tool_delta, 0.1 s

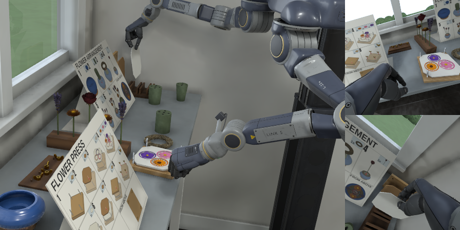R -131 504 2073, 7 100 -3, -98 8 18, 0, tips 15 39 124, 23 52 126, 6 52 125, -10 41 57, -21 40 52. L 81 657 1203, -7 92 40, 100 7 1, 0, tips 14 -38 125, 16 -55 126, 6 -43 74, -10 -40 66, -22 -39 60. Base. Camera 730, 3 37 93, 100 -9 0

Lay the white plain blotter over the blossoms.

R535472477506507510501t501511496i499495498m500496498r500501499l500500500 L500501500500500500500t500500500i499500500l500500500 B500500500
